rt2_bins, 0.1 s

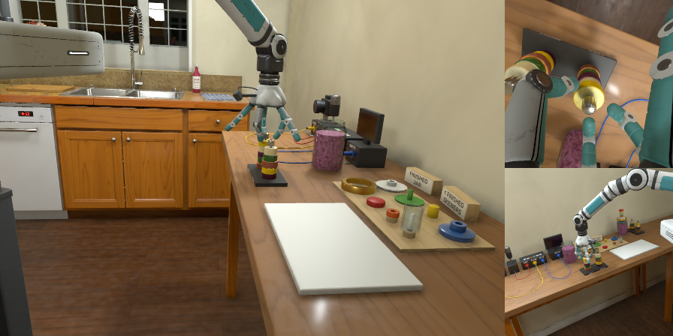R 428 596 116, 0 1 -100, 24 97 0, 51, tips 0 -33 146, 111 -36 131, 20 27 147, -20 27 146, -113 -37 129. Camera 624 -451 341, -21 93 -30, 97 23 5

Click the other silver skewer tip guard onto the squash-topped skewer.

0 128 128 129 128 128 128 187 128 128 128 128 128 128 127 126 128 128 128 128 128 128 128
